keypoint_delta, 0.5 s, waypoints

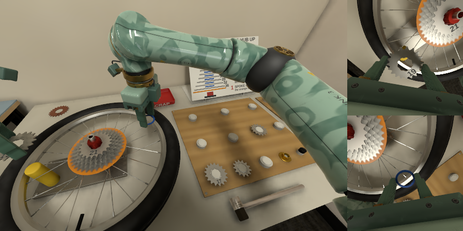R -80 272 283, 0 100 0, 27 0 96, 43. L -372 248 172, 0 100 0, 81 0 -59, 79. Base. Head -14 43. Camera 442, 0 68 73, 100 0 0

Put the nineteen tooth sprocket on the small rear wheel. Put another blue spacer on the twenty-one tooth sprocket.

R371481445500500508495501489 L453499502490501505504500494 B500500500
